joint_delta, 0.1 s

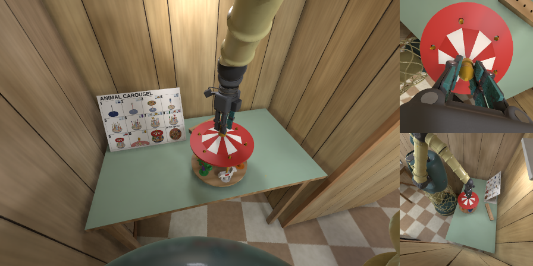R joints 161 -14 9 118 15 -42 132, 614 -66 271, 0 1 -100, 77 -64 0, 27. Torso joints 581. Base. Head 3 43. Camera 132 3 675, 73 3 -68, 5 -100 0

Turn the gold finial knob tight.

R499500499498499500499495 B500500500 E500500
